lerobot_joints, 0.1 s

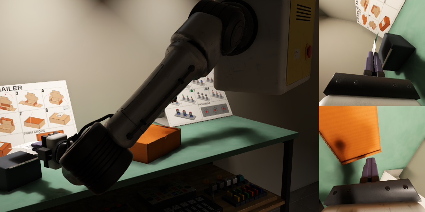R joints 83 42 -107 118 56 -71 -6, 477 -160 149, 31 0 -95, 95 1 31, 0. L joints 17 53 -48 100 -59 -42 23, 564 354 126, 100 3 0, 0 1 -100, 0. Torso joints 401. Base. Camera -285 900 442, 57 -79 -21, -81 -58 -2
{"right_j1.pos": 82.8, "right_j2.pos": 41.7, "right_j3.pos": -106.8, "right_j4.pos": 118.0, "right_j5.pos": 56.2, "right_j6.pos": -71.1, "right_j7.pos": -5.8, "right_grip.pos": 0, "left_j1.pos": 17.1, "left_j2.pos": 52.6, "left_j3.pos": -48.4, "left_j4.pos": 100.4, "left_j5.pos": -59.1, "left_j6.pos": -41.7, "left_j7.pos": 22.9, "left_grip.pos": 0, "t1.pos": 401.1, "forward.pos": 0.0, "left.pos": 0.0, "turn_left.pos": 0.0}

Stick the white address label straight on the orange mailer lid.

{"right_j1.pos": 82.8, "right_j2.pos": 41.6, "right_j3.pos": -106.8, "right_j4.pos": 117.9, "right_j5.pos": 56.2, "right_j6.pos": -71.1, "right_j7.pos": -5.8, "right_grip.pos": 0, "left_j1.pos": 16.7, "left_j2.pos": 49.4, "left_j3.pos": -50.9, "left_j4.pos": 105.2, "left_j5.pos": -57.1, "left_j6.pos": -47.4, "left_j7.pos": 16.1, "left_grip.pos": 0, "t1.pos": 401.4, "forward.pos": 0.0, "left.pos": 0.0, "turn_left.pos": 0.0}
